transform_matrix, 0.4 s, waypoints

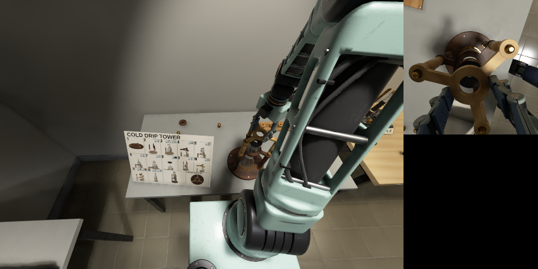R 378 -130 1033, 0 0 -100, -87 -50 0, 61. Base. Camera -8 132 1575, 58 -2 -82, -4 -100 0
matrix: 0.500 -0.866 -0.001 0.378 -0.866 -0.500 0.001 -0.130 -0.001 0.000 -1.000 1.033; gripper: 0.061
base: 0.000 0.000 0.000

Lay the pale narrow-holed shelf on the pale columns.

matrix: 0.501 -0.866 -0.001 0.378 -0.866 -0.501 0.001 -0.130 -0.002 0.001 -1.000 1.033; gripper: 0.075
